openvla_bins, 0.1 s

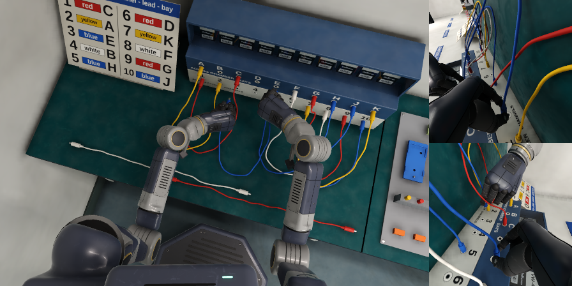R 173 -133 1089, 21 -61 76, -96 -27 5, 2, tips 15 34 124, 16 57 127, 7 44 64, -10 43 57, -22 41 52. L 40 -115 1168, 24 -69 68, -96 -28 5, 1, tips 14 -35 124, 17 -57 126, 7 -45 63, -10 -43 56, -22 -42 51. Base. Camera 1148, -1 -28 -96

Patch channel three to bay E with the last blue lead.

128 127 130 128 128 128 0 128 128 128 128 128 128 128 128 128 128 128 128 128 128 128 135 122 132 128 128 128 0 128 128 128 128 128 128 128 128 128 128 128 128 128 128 128 128 128 128
